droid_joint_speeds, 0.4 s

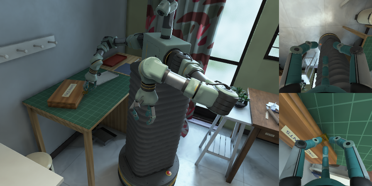R joints 63 61 -87 120 -159 94 124, 445 -328 80, 28 -14 -95, -4 99 -16, 23, tips 0 -20 147, 16 9 147, -18 10 147. L joints 98 81 -82 130 -123 126 -15, 325 381 305, 0 0 -100, 93 -37 0, 48, tips 0 32 146, 28 -16 147, -28 -16 147. Torso joints 421. Base. Camera 656 945 817, -40 -76 -51, -91 42 8

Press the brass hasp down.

[0.00, 0.00, 0.00, 0.00, 0.00, 0.00, 0.00, 0.95, 0.000, 0.018, 0.000, -0.014, -0.008, 0.000, 0.014, -0.005, 0.000, 0.00, 0.00, 0.00, 0.00, 0.00, 0.00, 0.00, 0.66, 0.000, 0.000, 0.000, 0.000, 0.000, 0.000, 0.000, 0.000, 0.000, 0.000, 0.000, 0.000, 0.000]
